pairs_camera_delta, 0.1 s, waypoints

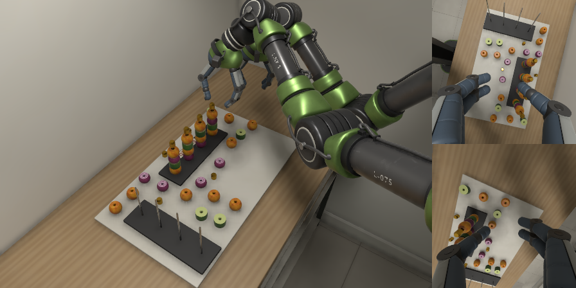R 122 -197 1146, 0 70 71, 100 6 -6, 47, tips 0 -32 145, 12 32 147, -12 32 147. L 8 -124 961, -15 88 45, -90 -30 30, 46, tips 0 32 145, 12 -31 146, -12 -31 146. Base. Camera 900, 0 -70 -71

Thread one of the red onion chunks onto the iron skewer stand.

R: position x=+0 y=+31 z=+32 rotation rx=+0.1 ry=+0.0 rz=+0.0 grip=-1 index index_x=+0 index_y=+0 index_z=+0 middle middle_x=+0 middle_y=+0 middle_z=+0 | L: position x=+0 y=+31 z=+31 grip=-1 thumb thumb_x=+0 thumb_y=+0 thumb_z=+0 index index_x=+0 index_y=-1 index_z=-1 middle middle_x=+0 middle_y=-1 middle_z=-1 | base forward=+0 left=+0 turn_left=+0.0
